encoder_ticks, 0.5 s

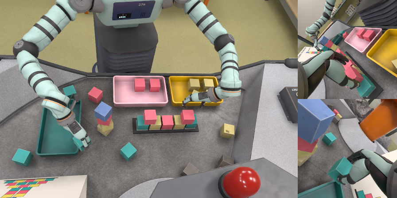R joints 58 64 -33 85 94 -70 14, 645 -307 123, -1 0 -100, 87 50 -1, 44, tips 13 12 105, 17 69 105, 3 69 105. L joints 72 48 -37 71 138 -112 -37, 590 187 142, -1 0 -100, 27 96 0, 62, tips 13 -2 105, 18 -77 106, 3 -77 105. Torso joints 125. Base. Camera 1037 -256 1031, -49 24 -84, 25 96 13
2709,2774,1678,3016,3121,1250,2212,44,13,12,105,17,69,105,3,69,105,2872,2596,1628,2853,3615,778,1627,62,13,-2,105,18,-77,106,3,-77,105,125,0,0,2048

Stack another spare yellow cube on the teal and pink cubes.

2909,2572,1533,2996,2863,1072,2800,29,14,30,102,18,57,104,4,63,104,2778,2672,1638,2958,3700,692,1528,63,13,-2,105,18,-77,106,3,-77,105,125,0,0,2048
